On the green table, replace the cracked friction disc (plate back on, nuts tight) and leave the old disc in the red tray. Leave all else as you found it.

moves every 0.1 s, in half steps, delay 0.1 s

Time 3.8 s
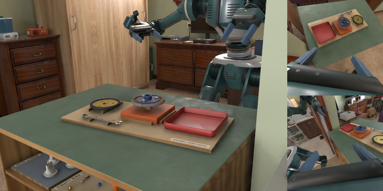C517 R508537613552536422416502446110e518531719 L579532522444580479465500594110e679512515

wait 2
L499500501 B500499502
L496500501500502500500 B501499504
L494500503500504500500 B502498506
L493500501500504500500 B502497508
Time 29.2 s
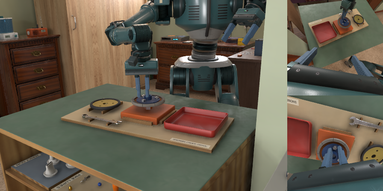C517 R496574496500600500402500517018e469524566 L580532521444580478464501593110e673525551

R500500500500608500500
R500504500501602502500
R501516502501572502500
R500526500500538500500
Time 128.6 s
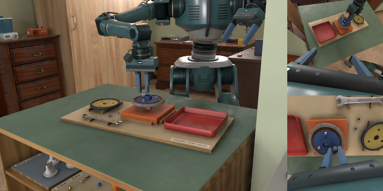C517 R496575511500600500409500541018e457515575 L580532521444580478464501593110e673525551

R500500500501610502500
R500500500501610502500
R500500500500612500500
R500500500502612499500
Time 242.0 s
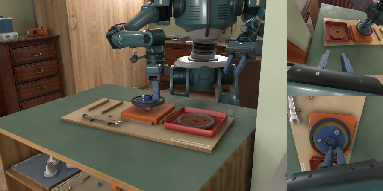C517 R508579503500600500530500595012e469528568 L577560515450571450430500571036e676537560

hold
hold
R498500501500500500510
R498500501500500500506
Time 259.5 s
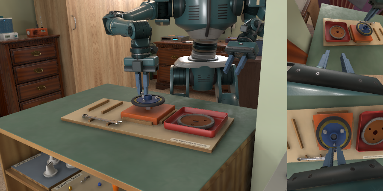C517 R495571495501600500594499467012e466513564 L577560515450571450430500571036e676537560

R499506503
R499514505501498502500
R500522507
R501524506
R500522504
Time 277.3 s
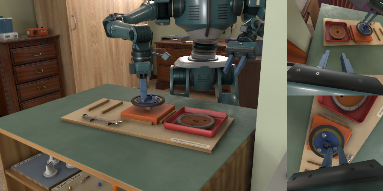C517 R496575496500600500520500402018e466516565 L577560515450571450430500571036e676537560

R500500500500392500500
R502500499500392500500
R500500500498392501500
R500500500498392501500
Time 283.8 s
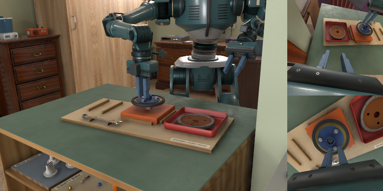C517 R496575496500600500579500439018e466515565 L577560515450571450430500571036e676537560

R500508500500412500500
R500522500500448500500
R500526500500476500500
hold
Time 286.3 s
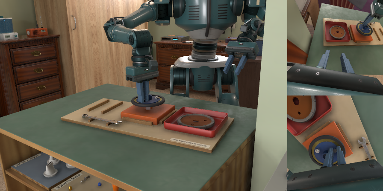C517 R496579496500600500418500443012e467520566 L577560515450571450430500571036e676537560

R500500500503614501500
R500500500500612500500
R500500500500612500500
R500500500500612500500
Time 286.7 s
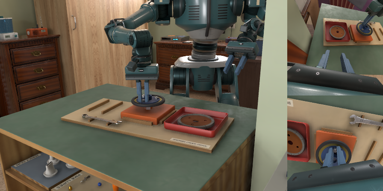C517 R496579496500600500403500523012e468522566 L577560515450571450430500571036e676537560

R500500500500612500500e507518503
R500500500503586501500
R500500500502542499500
R500500500500512500500
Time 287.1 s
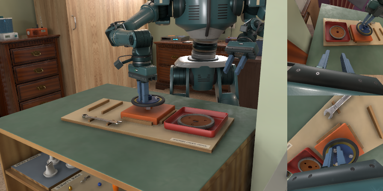C517 R496579496500600500446500584012e469525567 L577560515450571450430500571036e676537560

hold
hold
R500500500500500500510
R500500500500500500506
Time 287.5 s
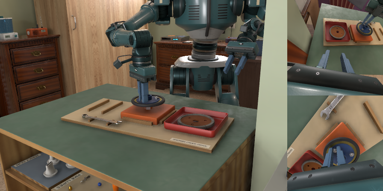C517 R496579496500600500450500587012e469525567 L577560515450571450430500571036e676537560

hold
hold
R500492500500494500500
R500478500500488500500
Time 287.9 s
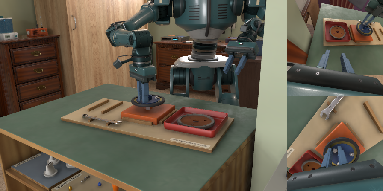C517 R496578496500600500450500587018e469525567 L577560515450571450430500571036e676537560

R500474500500464500500
R500486500500426500500
R500496500500400500500
R498500501499392498500
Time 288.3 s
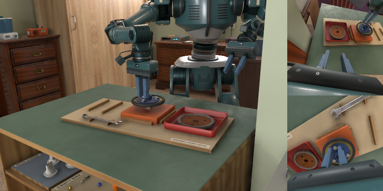C517 R496575496500600501421499561018e468523566 L577560515450571450430500571036e676537560

R500500500497392499500
R500500500498392501500
R502500499500392500500
R500500500500392500500
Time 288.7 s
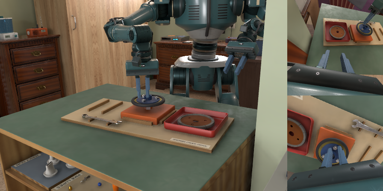C517 R496575496499600500401500485018e467520566 L577560515450571450430500571036e676537560

R500500500499392498500
R500500500499392498500
R500500500498392501500
R500500500498392501500
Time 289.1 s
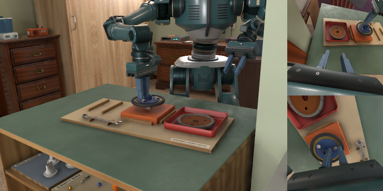C517 R496575496500600500443500418018e467518566 L577560515450571450430500571036e676537560

R500500500500392500500
R500500500500392500500
R500498500500392500500
R500500500500392500500
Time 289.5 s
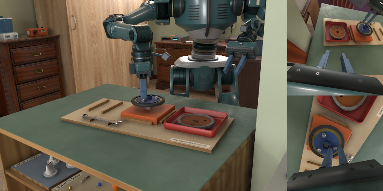C517 R496575496500600500520500402018e466517566 L577560515450571450430500571036e676537560

R499500498499392498500
R500500500500392500500
R500500500500392500500
R502500499500390500500
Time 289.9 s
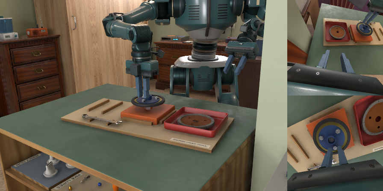C517 R496575496500600500585500447018e466515565 L577560515450571450430500571036e676537560

R500508500500412500500
R500522500500448500500
R500526500500476500500
hold
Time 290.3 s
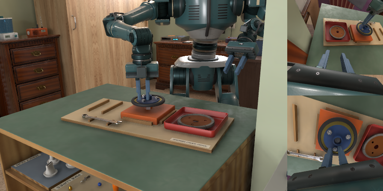C517 R496578496500600501600500498018e466515565 L577560515450571450430500571036e676537560

hold
R500500500
R500500500500500500489
hold
hold
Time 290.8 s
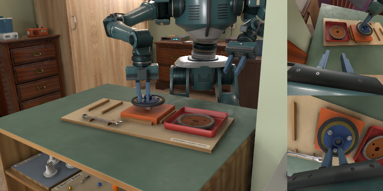C517 R496579496500600500600500500014e467516565 L577560515450571450430500571036e676537560

hold
R500500500500526500500
R500500500500570500500
R500500500500600500500
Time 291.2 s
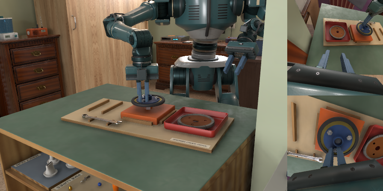C517 R496579496500600500600500493012e467516565 L577560515450571450430500571036e676537560

R500500500500610500500
R500500500500612500500
R500500500500614500500
R500500500500612500500
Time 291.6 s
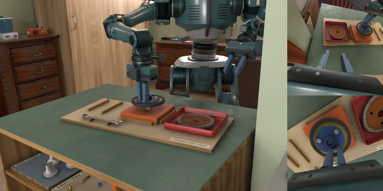C517 R495579496500600500565500424012e467517565 L577560515450571450430500571036e676537560

R500500500500612500500
R500500500502612499500
R500502500502612499500
R500502500500614500500
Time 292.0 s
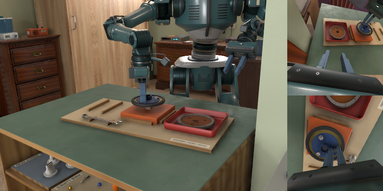C517 R495579496500600500488500401012e467519566 L577560515450571450430500571036e676537560

R500502500500612500500
R500502500500612500500
R500502500501612502500
R500502500503612501500
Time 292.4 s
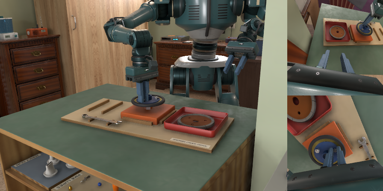C517 R496579496500600500418500443012e467520566 L577560515450571450430500571036e676537560

R500502500502614499500
R500502500500612500500
R500502500500612500500
R500502500500614500500
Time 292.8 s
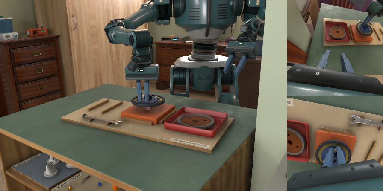C517 R496579496500600500403500523012e468522566 L577560515450571450430500571036e676537560

R500502500503612501500
R498502501503586501500e507516500
R498502501500542500500
R498502501500512500500
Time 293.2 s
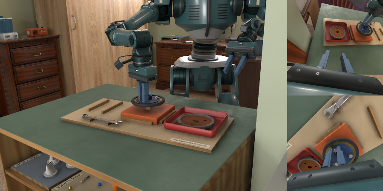C517 R496579496500600500446500584012e469525567 L577560515450571450430500571036e676537560

hold
hold
R498502501500500500510
R498502501500500500506
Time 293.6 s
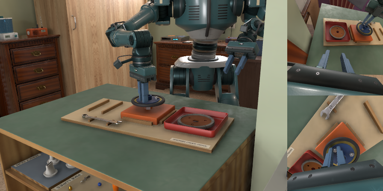C517 R496579496500600500450500587012e469526567 L577560515450571450430500571036e676537560

hold
hold
R500492500500496500500
R500476500500488500500
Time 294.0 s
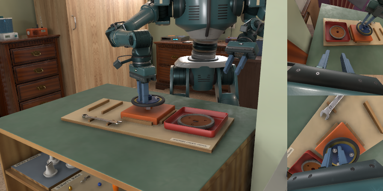C517 R496579496500600500450500587018e469526567 L577560515450571450430500571036e676537560

R502472499500462500500
R502484499500426500500
R500496500500400500500
R500500500500394500500
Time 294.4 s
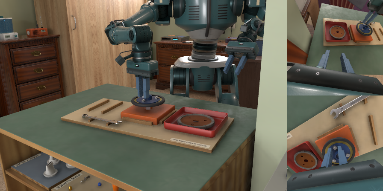C517 R496575496500600500421500561018e468523566 L577560515450571450430500571036e676537560

R499500498497392499500
R500500500499392498500
R502500499500392500500
R502500499498392501500
